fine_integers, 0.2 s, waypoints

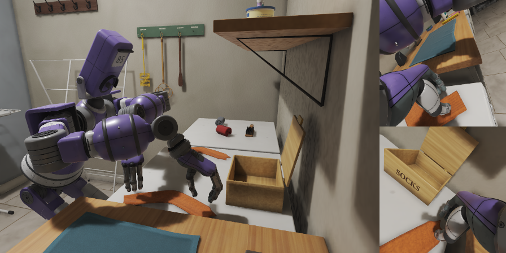R 645 -317 64, 0 0 -100, 100 3 0, 32, tips 15 24 124, 21 70 125, 4 70 125, -12 71 122. L 415 -303 62, 0 0 -100, -41 91 0, 30, tips 15 -24 124, 21 -69 125, 4 -69 126, -12 -70 122. Base. Camera 739 -929 435, -20 94 -27, 98 21 -1
64502,-31653,6374,21874,22545,-2,3154,1496,2376,12425,2117,7030,12543,406,7028,12517,-1243,7101,12175,41517,-30282,6247,6502,-30717,20,3004,1506,-2427,12427,2094,-6914,12538,413,-6949,12561,-1244,-6996,12163,0,0,0

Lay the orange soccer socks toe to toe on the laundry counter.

64498,-31703,5971,21875,22537,-1,3174,1507,2346,12430,2143,7011,12552,408,7083,12529,-1245,7095,12178,41522,-30294,5908,6510,-30716,35,2992,1505,-2416,12466,2091,-6930,12541,416,-6946,12565,-1247,-7004,12167,-7,-10,0
